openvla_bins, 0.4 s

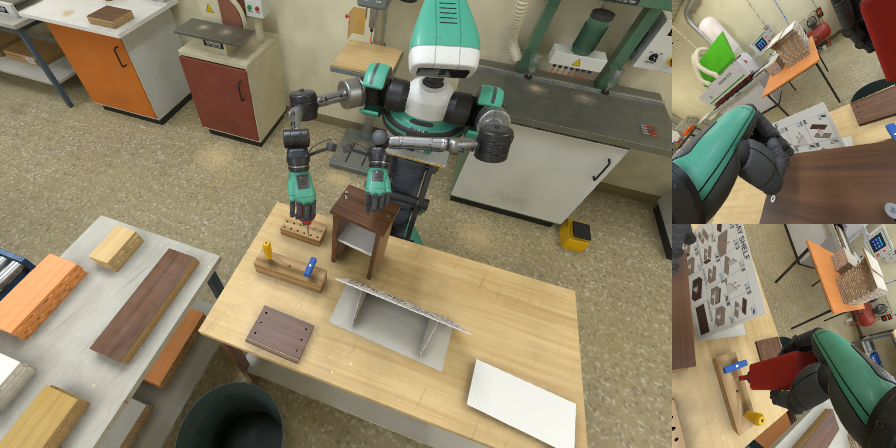R -97 -43 1036, -19 54 82, 31 83 -47, 37, tips 13 21 124, 23 78 126, 4 69 125, -12 62 121, -27 66 109. L 105 -41 1079, -6 81 58, 7 -58 81, 0, tips 21 -44 80, 18 -45 123, 6 -44 75, -10 -40 66, -22 -39 60. Base. Camera 1209, 3 -60 -80

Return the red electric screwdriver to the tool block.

87 166 174 112 102 100 60 128 128 128 128 128 128 128 128 128 128 128 128 128 128 128 128 128 128 128 128 128 0 128 128 128 128 128 128 128 128 128 128 128 128 128 128 128 128 128 128
